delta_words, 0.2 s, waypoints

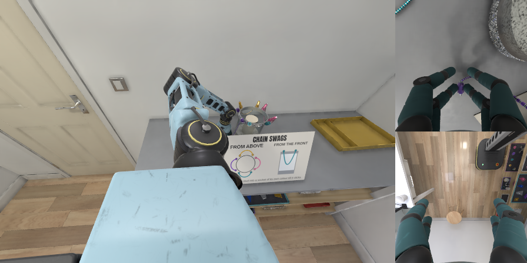R 311 155 -546, 0 100 0, -7 0 100, 112, tips 19 -66 131, 19 66 131, -19 66 131, -19 -66 131. L 153 628 554, 2 100 6, 86 1 -50, 19, tips 19 18 131, 19 -17 131, -19 -13 133, -19 12 133. Base. Head 86 46. Camera 669, 0 72 69, 100 0 0

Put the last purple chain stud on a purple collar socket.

R left 1 near 1 tipaway 0 L left 13 up 57 away 3 tipaway 7 ccw 10 tipleft 2 close 1t500500500i500500500m500517493r500485494 B500500500 E499500
